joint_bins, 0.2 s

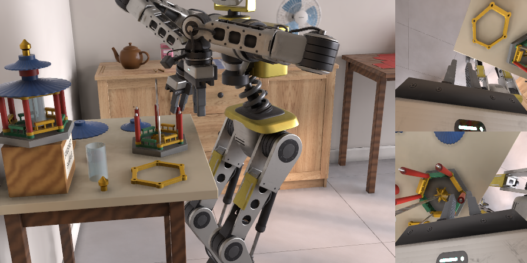R joints 116 -3 -112 128 -77 76 11, 232 -42 916, 12 -32 -94, -94 -34 -1, 26. L joints 110 79 -94 127 103 -100 39, 320 310 1014, 0 0 -100, -17 -98 0, 22. Torso joints 389. Base. Camera 825 1357 1358, -41 -85 -33, -90 44 -2

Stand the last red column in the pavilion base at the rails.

134 134 136 129 136 134 122 61 128 128 128 128 128 128 128 51 128 128 128 128
